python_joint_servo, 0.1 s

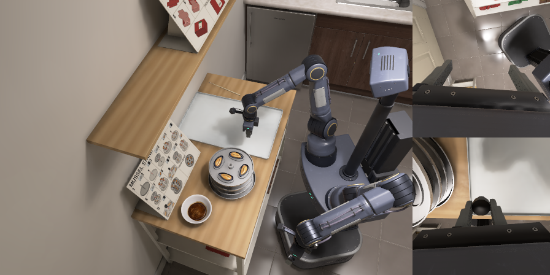R joints -28 14 -34 104 -14 63 25, 411 -275 160, 0 0 -100, -41 -91 0, 32. L joints -6 3 -21 106 -16 65 -54, 377 343 181, 6 -6 -100, -70 -71 0, 110. Torso joints 513. Base. Camera 664 682 1503, -2 -59 -81, -98 16 -10
right.servo_j([-0.483, 0.238, -0.592, 1.823, -0.242, 1.093, 0.437])
right.gripper.move(0.032)
left.servo_j([-0.107, 0.044, -0.371, 1.845, -0.272, 1.127, -0.949])
left.gripper.move(0.110)
torso.move(0.513)
base.move(0.000, 0.000, 0.000)

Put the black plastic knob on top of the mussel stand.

right.servo_j([-0.500, 0.299, -0.531, 1.753, -0.219, 1.130, 0.348])
right.gripper.move(0.000)
